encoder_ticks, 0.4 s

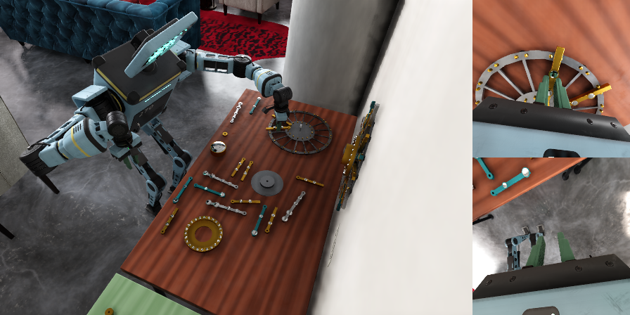R joints 139 78 -82 131 -71 106 -124, 356 -344 198, 1 0 -100, 0 -100 0, 26. L joints 116 37 -84 60 85 -89 -119, 653 339 37, 0 0 -100, -63 78 0, 11. Torso joints 344. Base. Camera 1160 -760 1120, -39 55 -74, 82 58 0
3625,2932,1120,3536,1246,3258,639,26,3364,2469,1089,2726,3015,1030,698,11,344,0,0,2048

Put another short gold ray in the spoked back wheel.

3625,2932,1121,3536,1246,3258,639,26,3354,2467,1089,2729,3011,1038,702,0,344,0,0,2048
